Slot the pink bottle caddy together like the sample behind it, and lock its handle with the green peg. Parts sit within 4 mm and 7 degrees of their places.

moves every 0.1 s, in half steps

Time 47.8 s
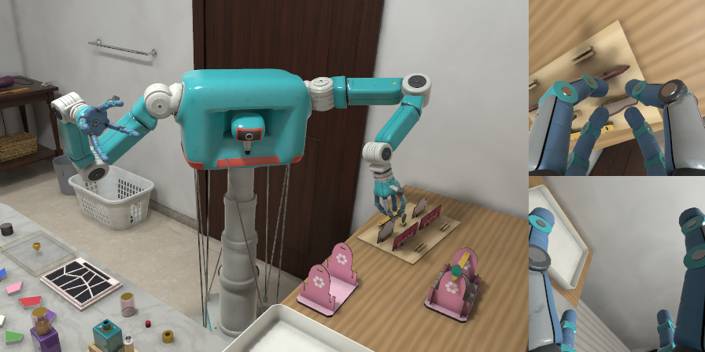C525 R410592511576507435441466427126t500427623i572500623m500572623r428500623e362649584 L614672565534594497458512410026t500520623i520500623m500480623r480500623e631582617

L573506558498472524500
L567514554496472523500
L561524548496470523500
L548538537498472522500
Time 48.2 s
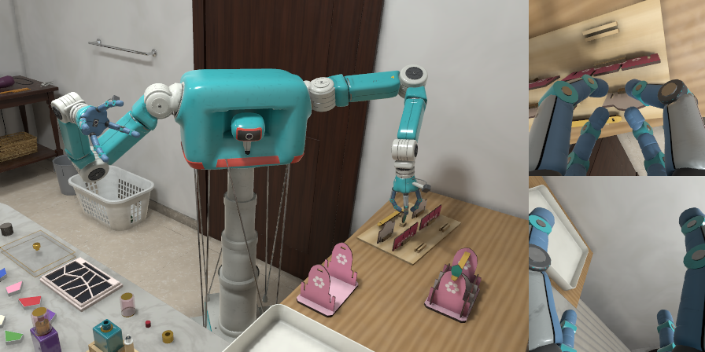C525 R410592511576507435441466427126t500427623i572500623m500572623r428500623e362649584 L628675576517599500477504403026t500520623i520500623m500480623r480500623e632579633

L537548529500474522500
L524556519499476520500
L514558510497480516500
L507546506498484511500
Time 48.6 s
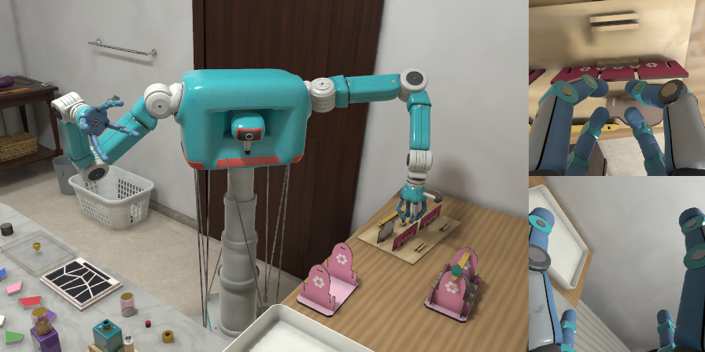C525 R410592511576507435441466427126t500427623i572500623m500572623r428500623e362649584 L634688581502600501495501400026t500520623i520500623m500480623r480500623e633584633

L501532504498490507500
L499516503500496504500
hold
hold
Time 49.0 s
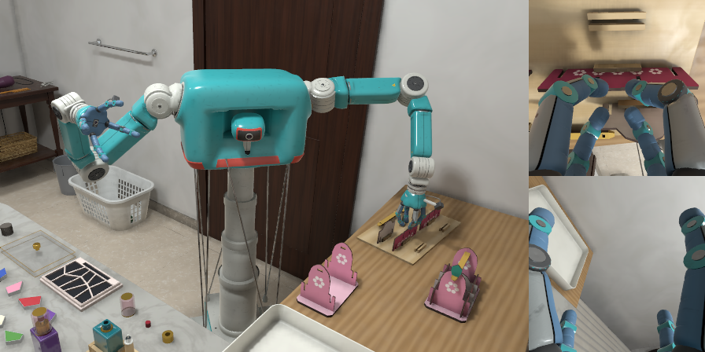C525 R410592511576507435441466427126t500427623i572500623m500572623r428500623e362649584 L634692581498600501500501400026t500520623i520500623m500480623r480500623e633586631

hold
L500496500
L500498500
L500508500499498498500e500502487
L498518501
L497526499499500496500
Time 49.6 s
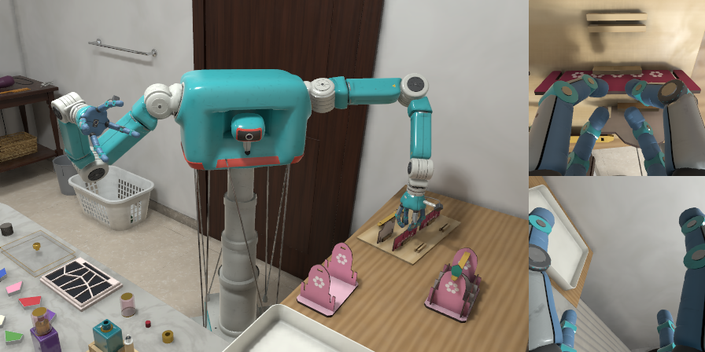C525 R410592511576507435441466427126t500427623i572500623m500572623r428500623e362649584 L634694581499600500501500400026t500520623i520500623m500480623r480500623e633586630

L498532501
L500528500
L500520500
L500510500
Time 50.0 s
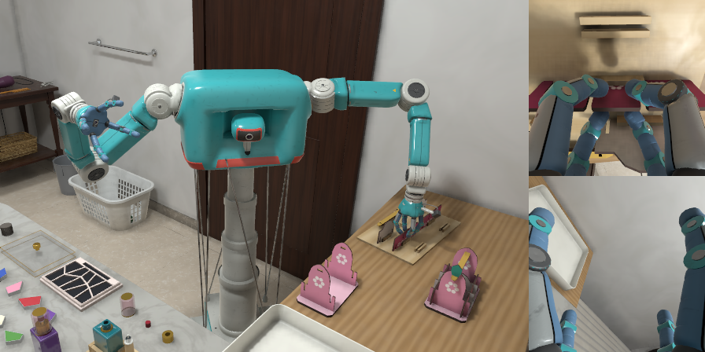C525 R410592511576507435441466427126t500427623i572500623m500572623r428500623e362649584 L634701581500600500500500400026t500520623i520500623m500480623r480500623e633590627

hold
hold
Lt500495500i495500500m500504500r504500500
Lm500505500r505500500
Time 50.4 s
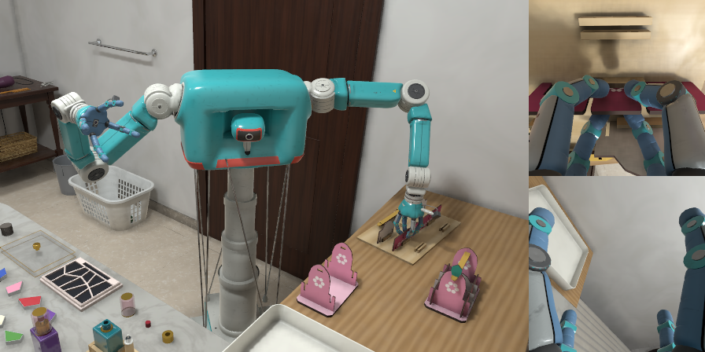C525 R410592511576507435441466427126t500427623i572500623m500572623r428500623e362649584 L634701581500600500500500400022t500517623i518500624m500482623r482500623e633591626

Lt500494500i494500500m500505500r505500500
Lt500494500i494500500m500505500r506500500
Lt500495500i494500500m500505500r506500500
Lt500494500i494500500m500506500r506500500
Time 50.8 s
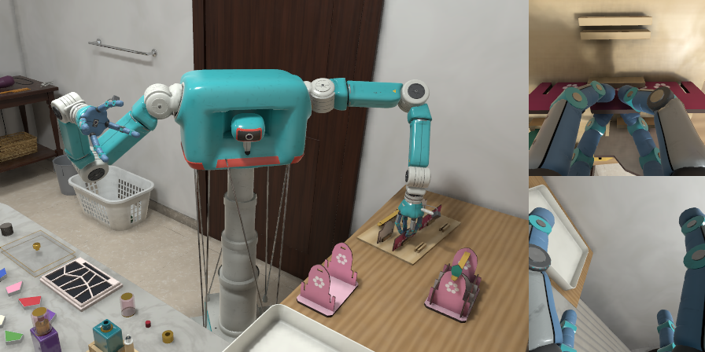C525 R410592511576507435441466427126t500427623i572500623m500572623r428500623e362649584 L634701581500600500500500400010t500511624i511500624m500487624r488500624e633591626

Lt500494500i494500500m500506500r506500500
Lt500500499i493500499m500501499r501500499
Lt500487492i481500488m500519488r520500488
Lt500475481i467500470m500534471r535500470
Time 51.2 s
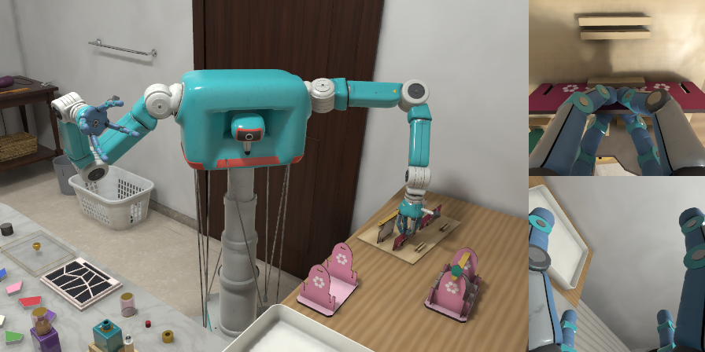C525 R410592511576507435441466427126t500427623i572500623m500572623r428500623e362649584 L634701581500600500500500400004t500508623i507500624m500490623r491500623e633591626

Lt500469472i460500454m500541457r541500455
Li461500456r540500456
Lt500471474
hold
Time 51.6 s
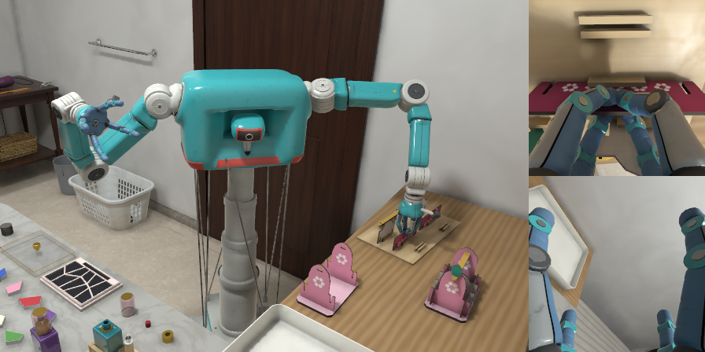C525 R410592511576507435441466427126t500427623i572500623m500572623r428500623e362649584 L634701581500600500500500400002t500506622i507500623m500491623r491500623e633591626

Lt500472475
L500494500
L500484500
L497470499
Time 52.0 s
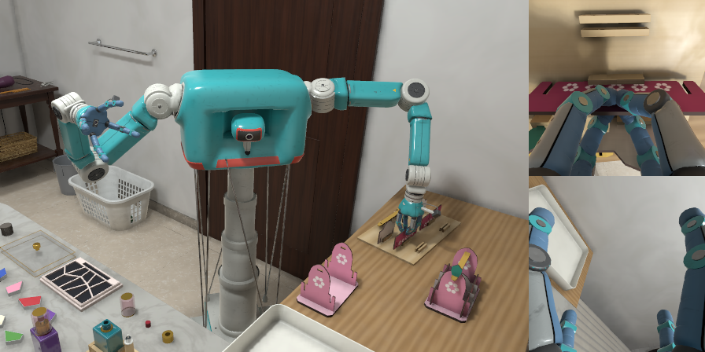C525 R410592511576507435441466427126t500427623i572500623m500572623r428500623e362649584 L634699581500600500500500400002t500506622i507500623m500491623r491500623e633590627

L484462485500498500500
L468460465500496500500
L449462444500496500500
L437466430500496500500
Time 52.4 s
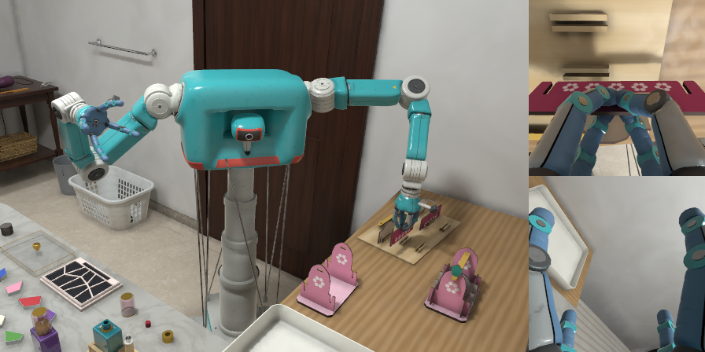C525 R410592511576507435441466427126t500427623i572500623m500572623r428500623e362649584 L625691572500600500503500400002t500506622i507500623m500491623r491500623e633587625

L431470424
L430470422500496500500e489502436
L431470425500496500500e485500431
L431468424500496500500
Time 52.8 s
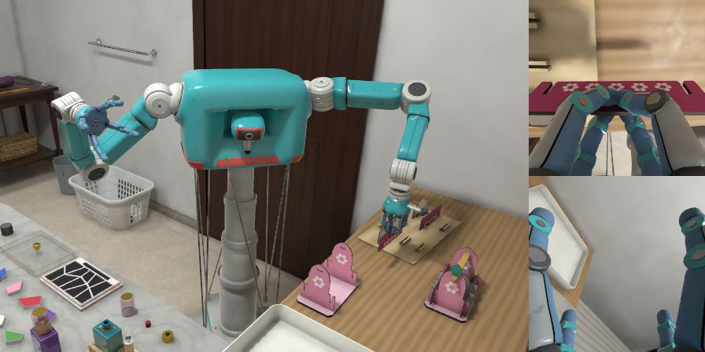C525 R410592511576507435441466427126t500427623i572500623m500572623r428500623e362649585 L610685555500600500506500400002t500506622i507500623m500491623r491500623e630588612

L431470424500496500500
L431470425500496500500
L431468424498496501500
L431468424500496500500
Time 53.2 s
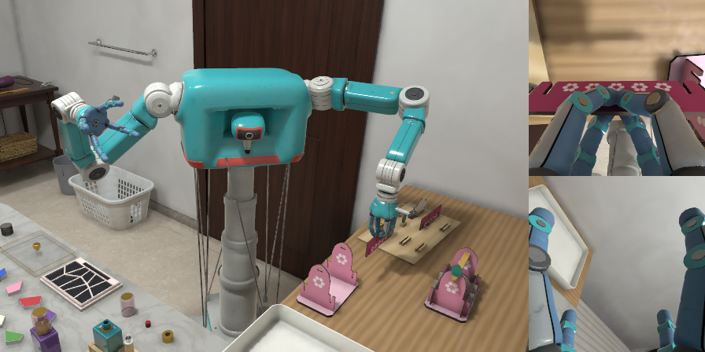C525 R410592511576507435441466427126t500427623i572500623m500572623r428500623e362649585 L595679537500600500509500400002t500506622i507500623m500491623r491500623e625589596

L431468424500496500500e455500427
L431468424498496501500e449494427
L431470425500496500500e447500432
L431470425500496500500e440504433
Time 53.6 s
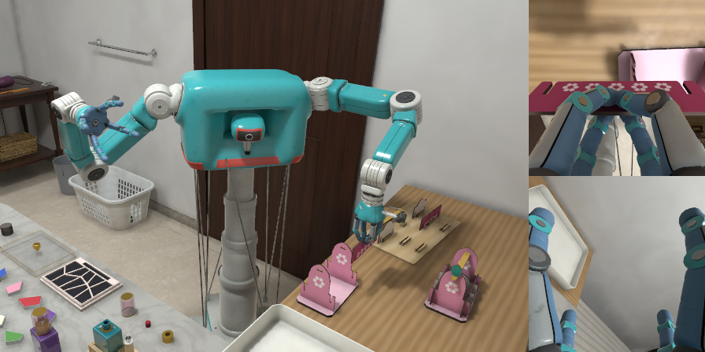C525 R410592511576507435441466427126t500427623i572500623m500572623r428500623e362649584 L580673520500600500512500401002t500506622i507500623m500491623r491500623e614589580

L434480427498496501500
L438494432500496500500
L450514446
L464534462498498501500
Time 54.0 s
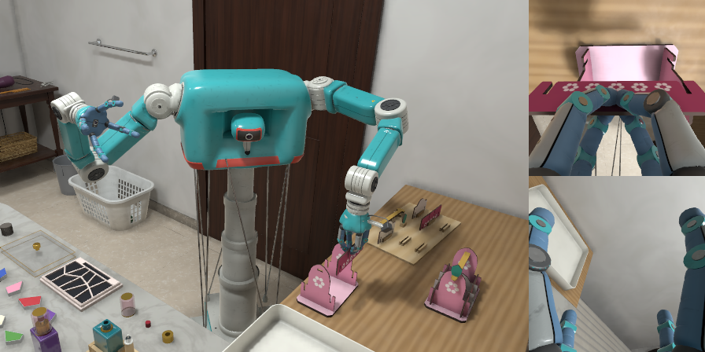C525 R410592510576507435441466427126t500427623i572500623m500572623r428500623e362649584 L568674507500600500514500401002t500506622i507500623m500491623r491500623e600593568

L481548477t500473476i461500455m499539458
L489550489
L494542496
L497530499
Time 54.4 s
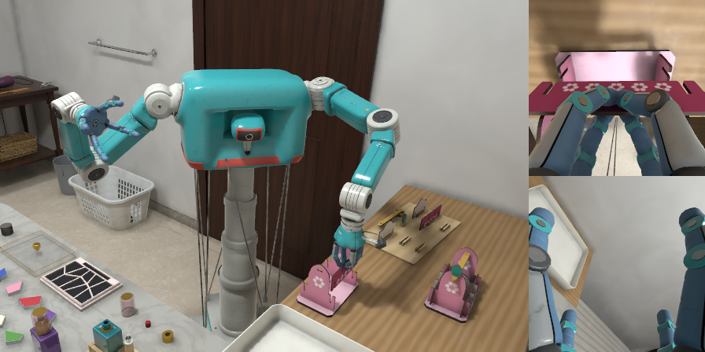C525 R410592511576507435441466427126t500427623i572500623m500572623r428500623e362649584 L565684504500600500515500401002t500506622i507500623m500491622r491500623e594601565

L501514502
L501502502
hold
hold
L501508502504500500500
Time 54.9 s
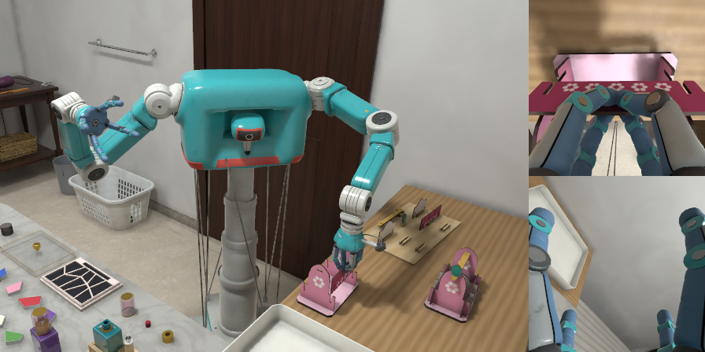C525 R410592511576507435441466427126t500427623i572500623m500572623r428500623e362649584 L566686504500600500515500401002t500506622i507500623m500491622r491500623e594602564

L499518503509502501500
L497526503507502502500
L499528503504502500500
L501526502
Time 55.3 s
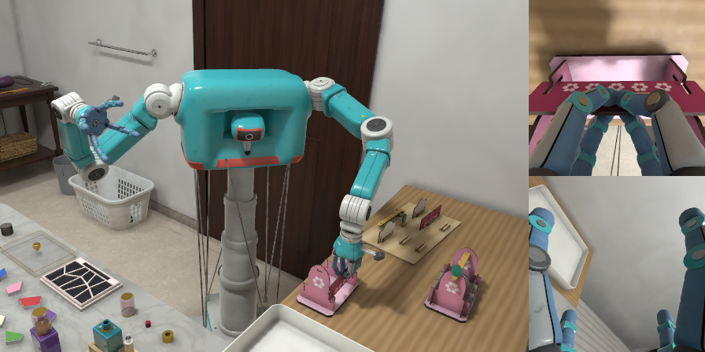C525 R410592511576507435441466427126t500427623i572500623m500572623r428500623e362649584 L565692505499600505513505401002t500506622i507500623m500491622r491500623e590607563

L501522502
hold
L498500501
hold
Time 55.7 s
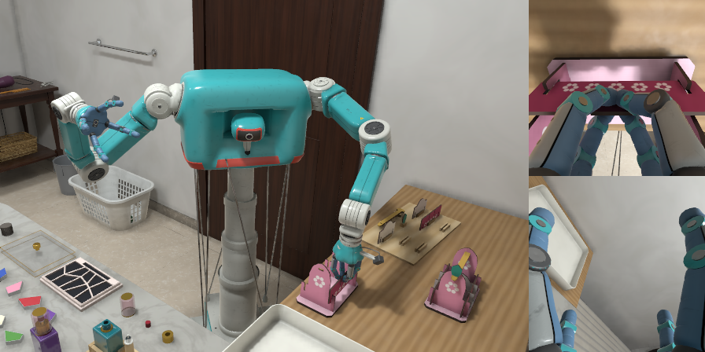C525 R410592511576507435441466427126t500427623i572500623m500572623r428500623e362649584 L565695505500600505513505401002t500506622i507500623m500491622r491500623e589609563

Lt499473477i461499454m499539458r540499456
L500498500
L501504502498498501500
L501510502496498501500
L501514502
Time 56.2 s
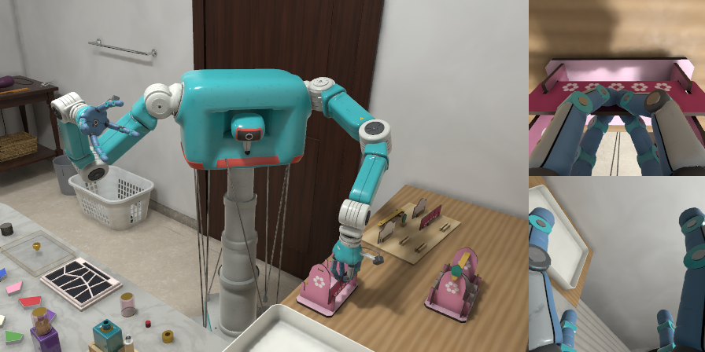C525 R410592511576507435441466427126t500427623i572500623m500572623r428500623e362649584 L565695505499600504514504401002t500506622i507500623m500491622r491500623e589609563

L501514502
Lt499473478i461499454m499539458r540499457
Lt499473478i461499454m499539458r540499457
Lt499473478i461499454m499539458r539499457
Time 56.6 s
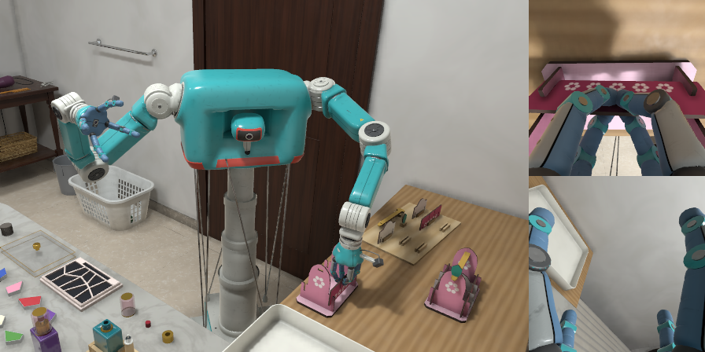C525 R410592511576507435441466427126t500427623i572500623m500572623r428500623e362649584 L565697505499600503514503401002t500506622i507500623m500491622r492500623e589610564

Lt499473477i461499453m499539458r539499457
L498502501i461499453m499539458r539499457
L498506501504500499500i461499453m499539458r539499457
L498510501507500495500t499474478i461499454m499539458r539499458
L497512499509500495500t499474478i461499454m499539458r539499458
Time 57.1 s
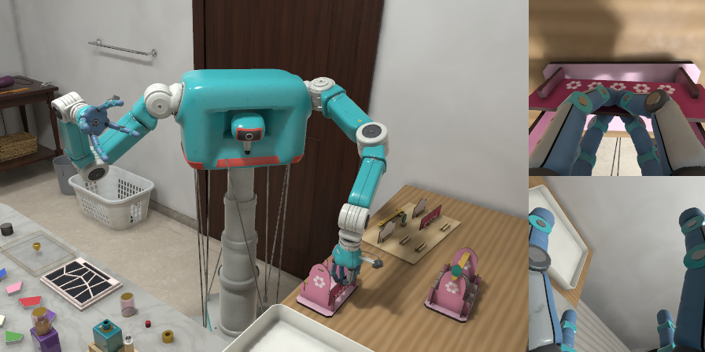C525 R410592511576507435441466427126t500427623i572500623m500572623r428500623e362649584 L565698505500600505514505401002t500506622i507500623m500491622r492500622e587611563

L497514499509500495500t499474478i461499453m499539457r539499457
L497514499t499474478i461499453m499540457r539499457
Lt499474479i461499453m499540458r539499458
Lt499474479i461499453m499540457r539499458
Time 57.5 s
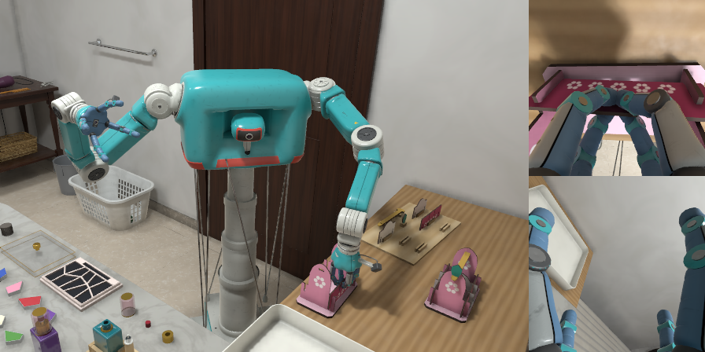C525 R410592511576507435441466427126t500427623i572500623m500572623r428500623e362649584 L565700504502600508514508401002t500506622i507500623m500491623r492500622e583613562

Lt499474479i461499453m499539458r539499458
Lt499474478i461499453m499539458r539499458
Lt499474478i461499453m499539458r539499458
Lt499474478i461499453m499539458r539499458
Lt499474479i461499453m499539458r539499458
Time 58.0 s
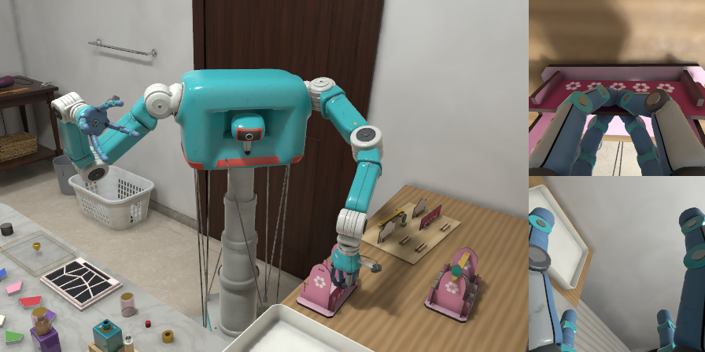C525 R410592510576507435441466427126t500427623i572500623m500572623r428500623e362649584 L565700504502600509514508401002t500506622i507500623m500491623r492500622e583614562

Lt499474479i461499453m499539458r539499458
Lt499474479i461499453m499539458r539499458
Lt499474479i461499453m499539458r539499458
Lt499474479i461499453m499539458r539499458
Lt499474479i461499453m499539458r539499458
Lt499474479i461499453m499539458r539499458
Lt499474479i461499453m499539458r539499458
Lt499474479i461499453m499539458r539499458
Lt499474479i461499453m499539458r539499458
Lt499474479i461499453m499539458r539499458
Lt499474479i461499452m498539457r539499458
Lt499474479i461499452m498539457r539499458
Lt499474479i461499452m498539457r539499458
Lt499474479i461499452m498539457r539499458
Lt499474479i461499452m498539457r539499458
Lt499474479i461499452m498539457r539499458
Lt499474479i461499452m498540457r539499458
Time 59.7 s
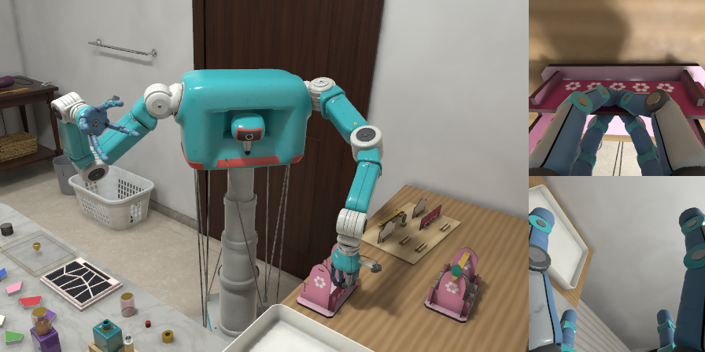C525 R410592511576507435441466427126t500427623i572500623m500572623r428500623e362649584 L565700504502600509514508401002t500506622i507500623m500491623r492500622e583614562

Lt499474479i461499452m498540457r539498458
Lt499474479i461499452m498540457r539498458
Lt499474479i461499452m498540457r539498458
Lt499474479i461499452m498540457r539498458
Lt499474479i461499452m498540457r539498458
Lt499475480i461499452m498540457r539498458
Lt499475480i461499452m498540457r539498458
Lt499475480i461499452m498540457r539498458
Lt499475480i461499452m498540457r539498458
Lt499475480i461499452m498540457r539498458
Lt499475480i461499452m498540457r539498458
Lt499475480i461499452m498540457r539498458
Lt499475480i461499452m498540457r539498459
Lt499475480i461499451m498540457r539498458
Lt499475480i461499451m498540457r539498458
L501500502502500499500t499475480i461499451m498540457r539498458
L499506503t499475480i461499451m498540456r539498458
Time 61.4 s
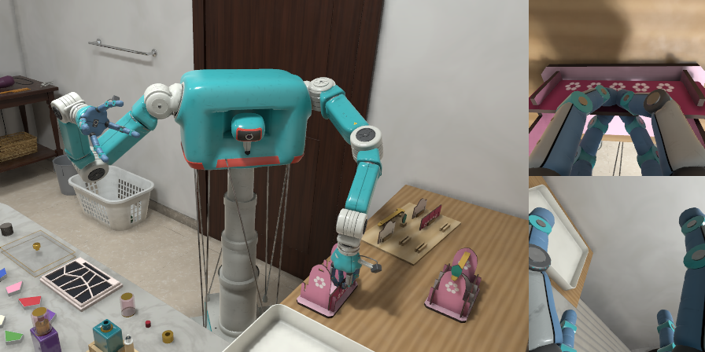C525 R410592511576507435441466427126t500427623i572500623m500572623r428500623e362649584 L565700504502600509514509401002t500506622i507500623m500491623r492500622e582614562

L499510503501500497500t499475480i461499451m498540456r539498458
L498510501501500497500t499475480i461499451m498540456r539498458
L500508500502500499500t499475480i461499451m498540456r539498458
Lt499475480i461499451m498540456r539498458
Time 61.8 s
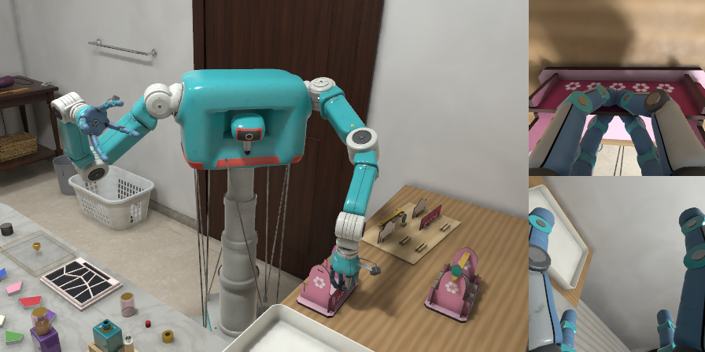C525 R410592511576507435441466427126t500427623i572500623m500572623r428500623e362649584 L565702504504599510514510401002t500506622i507500623m500491622r492500622e580616561

Lt499475480i461499451m498540456r539498458
Lt499475480i461499451m498540456r539498458
Lt499475480i461499451m498540456r539498458
L499504503t499475480i461499451m498540456r539498458
L499500503t499475480i461499451m498540456r539498458
Lt499486492i474499480m499525482r524499483
